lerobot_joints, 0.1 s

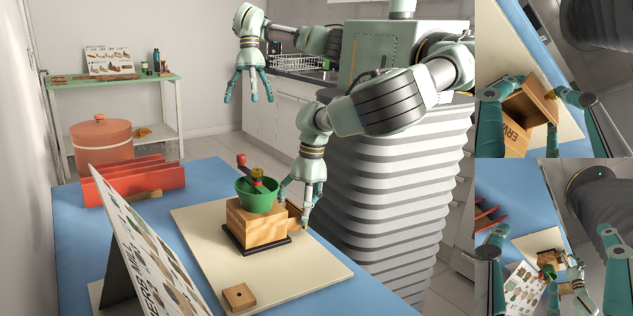R joints 105 59 -90 132 -105 97 89, 370 -205 279, 6 23 -97, -71 69 12, 142, tips 0 -82 147, 71 41 147, -71 41 146. L joints 86 27 -117 129 -142 87 -93, 353 107 50, 8 2 -100, -99 -8 -8, 64, tips 0 12 149, 46 -30 147, -44 -30 147. Torso joints 443. Base. Camera 794 777 513, -33 -86 -38, -93 36 0
{"right_j1.pos": 104.7, "right_j2.pos": 59.3, "right_j3.pos": -89.6, "right_j4.pos": 132.3, "right_j5.pos": -104.8, "right_j6.pos": 96.9, "right_j7.pos": 89.3, "right_grip.pos": 100, "right_thumb_x.pos": 0.0, "right_thumb_y.pos": -81.9, "right_thumb_z.pos": 146.6, "right_index_x.pos": 70.7, "right_index_y.pos": 40.8, "right_index_z.pos": 146.7, "right_middle_x.pos": -70.8, "right_middle_y.pos": 40.8, "right_middle_z.pos": 146.4, "left_j1.pos": 85.8, "left_j2.pos": 27.3, "left_j3.pos": -116.6, "left_j4.pos": 129.0, "left_j5.pos": -141.7, "left_j6.pos": 86.9, "left_j7.pos": -93.0, "left_grip.pos": 45, "left_thumb_x.pos": 0.0, "left_thumb_y.pos": 12.1, "left_thumb_z.pos": 148.6, "left_index_x.pos": 46.2, "left_index_y.pos": -29.6, "left_index_z.pos": 146.7, "left_middle_x.pos": -43.9, "left_middle_y.pos": -29.7, "left_middle_z.pos": 147.4, "t1.pos": 442.5, "forward.pos": 0.0, "left.pos": 0.0, "turn_left.pos": 0.0}

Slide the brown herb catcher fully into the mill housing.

{"right_j1.pos": 104.7, "right_j2.pos": 59.3, "right_j3.pos": -89.6, "right_j4.pos": 132.4, "right_j5.pos": -104.8, "right_j6.pos": 96.9, "right_j7.pos": 89.3, "right_grip.pos": 100, "right_thumb_x.pos": 0.0, "right_thumb_y.pos": -81.8, "right_thumb_z.pos": 146.7, "right_index_x.pos": 70.7, "right_index_y.pos": 40.8, "right_index_z.pos": 146.8, "right_middle_x.pos": -70.9, "right_middle_y.pos": 40.6, "right_middle_z.pos": 146.3, "left_j1.pos": 86.3, "left_j2.pos": 27.5, "left_j3.pos": -116.3, "left_j4.pos": 127.1, "left_j5.pos": -140.4, "left_j6.pos": 86.0, "left_j7.pos": -94.8, "left_grip.pos": 35, "left_thumb_x.pos": 0.0, "left_thumb_y.pos": -0.7, "left_thumb_z.pos": 141.0, "left_index_x.pos": 33.6, "left_index_y.pos": -23.2, "left_index_z.pos": 145.9, "left_middle_x.pos": -30.2, "left_middle_y.pos": -22.3, "left_middle_z.pos": 146.1, "t1.pos": 442.5, "forward.pos": -0.1, "left.pos": 0.0, "turn_left.pos": 0.0}
